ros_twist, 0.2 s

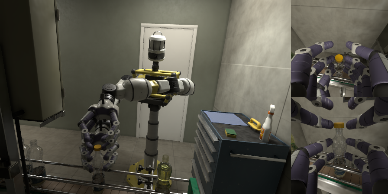R 1149 94 161, 84 53 -9, 53 -85 0, 44, tips 30 -35 233, 29 34 233, -29 30 233, -29 -31 234. L 1165 101 275, 83 37 -42, 41 -91 -1, 42, tips 29 34 235, 29 -34 234, -29 -30 233, -29 32 233. Camera 1649 486 632, -91 -33 -25, -36 93 6

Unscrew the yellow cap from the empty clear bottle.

right_twist: {linear: {x: 0.000, y: 0.001, z: 0.000}, angular: {x: 0.00, y: 0.00, z: 0.00}}
right_gripper: {position: 0.029}
right_thumb: {thumb_x: 0.000, thumb_y: 0.000, thumb_z: 0.000}
right_index: {index_x: 0.000, index_y: 0.000, index_z: -0.005}
right_middle: {middle_x: 0.000, middle_y: 0.000, middle_z: 0.000}
right_ring: {ring_x: 0.000, ring_y: 0.000, ring_z: 0.000}
left_twist: {linear: {x: 0.002, y: -0.003, z: 0.000}, angular: {x: 0.01, y: 0.04, z: -0.86}}
left_gripper: {position: 0.042}
left_thumb: {thumb_x: 0.000, thumb_y: 0.000, thumb_z: 0.000}
left_index: {index_x: 0.000, index_y: 0.000, index_z: 0.000}
left_middle: {middle_x: 0.000, middle_y: -0.009, middle_z: 0.006}
left_ring: {ring_x: 0.000, ring_y: 0.001, ring_z: 0.005}
